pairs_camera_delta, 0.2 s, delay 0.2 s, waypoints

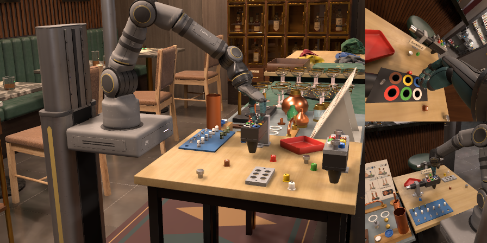R 236 -7 1443, 3 97 26, 61 19 -77, 5, tips 13 30 105, 20 47 106, 5 48 105. Base. Camera 488, -3 -97 -25

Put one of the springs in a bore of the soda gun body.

position x=+0 y=+1 z=+2 rotation rx=+0.1 ry=+0.2 rz=+0.1 grip=-5 thumb thumb_x=+0 thumb_y=+5 thumb_z=-1 index index_x=+0 index_y=-2 index_z=+0 middle middle_x=+0 middle_y=-2 middle_z=-1 | base forward=+0 left=+0 turn_left=+0.0
